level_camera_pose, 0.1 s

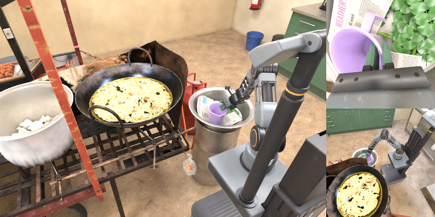R 391 956 1139, -42 84 34, 83 20 52, 11. Camera 1064, -1 64 76, 100 1 0
R598739535458584534583520552011

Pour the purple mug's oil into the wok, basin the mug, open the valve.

R598739535458584534583520552001
